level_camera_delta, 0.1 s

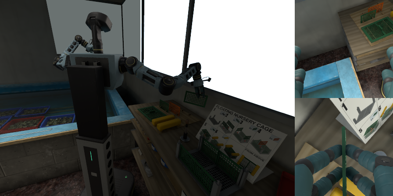R 416 322 960, 32 94 -9, -45 6 -89, 0, tips 18 -7 131, 19 8 131, -19 9 131, -19 -6 130. L -497 52 1445, 77 60 19, 11 17 -98, 112, tips 19 66 131, 19 -66 131, -19 -66 131, -19 66 131. Base. Camera 641, 1 34 94, 100 -2 0

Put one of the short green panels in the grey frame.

R497499434498475501500t500510496i500485492m500484492r500514493 L500500500 B500500500
